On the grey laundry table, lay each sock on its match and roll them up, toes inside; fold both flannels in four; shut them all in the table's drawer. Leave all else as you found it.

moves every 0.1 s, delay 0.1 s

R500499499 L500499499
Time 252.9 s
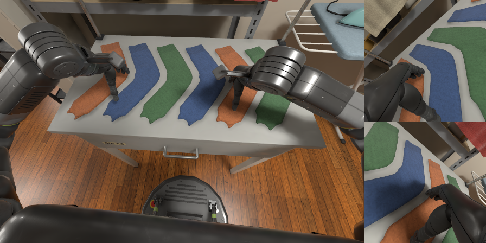C562 R543598331500600500508500600096t515488623i521606624m504606625r487607622l472604602e612572279 L447590334500600500492500400096t515512623i521394624m504394625r487393622l472396602e382575276 E505553

E499490
E495465
E490430
E486398
E484381
E484382
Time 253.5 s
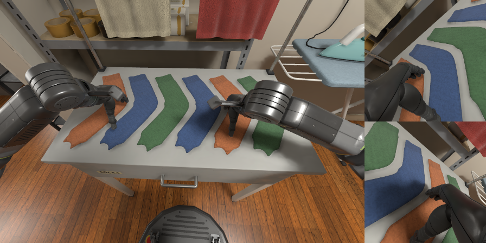C550 R540601328500600500505500600096t515488623i521606624m504606625r487607622l472604602e611576279 L444594329500600500495500400096t515512623i521394624m504394625r487393622l472396602e380578269 E504541

E487405
E491440
hold
hold
hold
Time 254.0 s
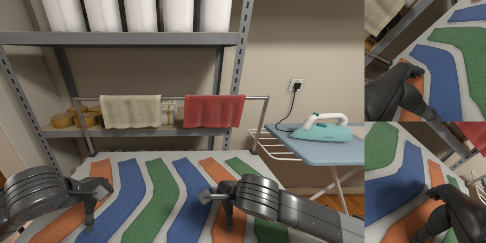C524 R534610325500600500499500600096t515488623i521606624m504606625r487607622l472604602e607585280 L438603320500600500501500400096t515512623i521394624m504394625r487393622l472396602e378588257 E500515

hold
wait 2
E500503
E500521
E500551
E500583
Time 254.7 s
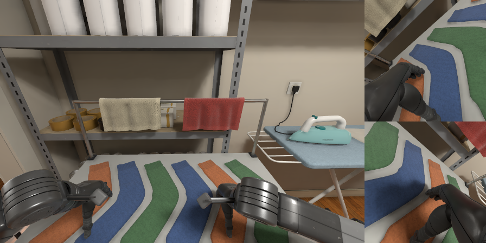C524 R534610325500600500499500600096t515488623i521606624m504606625r487607622l472604602e607585281 L438603320500600500501500400096t515512623i521394624m504394625r487393622l472396602e378588256 E500515

E500603
E500603
E500581
hold
hold
